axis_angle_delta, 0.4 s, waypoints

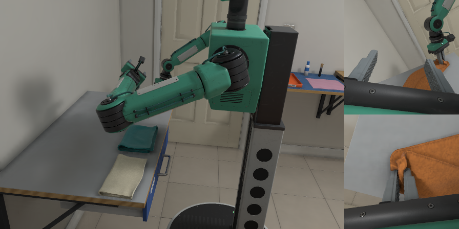R 411 -541 815, 15 11 -98, 77 61 18, 9. L 488 -205 1093, 7 -100 -1, -77 -5 -64, 80. Base. Camera 155 1264 1523, 9 -91 -41, -99 -12 4

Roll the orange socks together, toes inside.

right position: 0.2 0.1 -0.2; rotation: 0.66 -0.75 -0.06 1.4; gripper: 0.8
left position: 0.1 0.0 -0.1; rotation: 0.68 0.73 0.05 0.1
base: 0.0 0.0 0.0
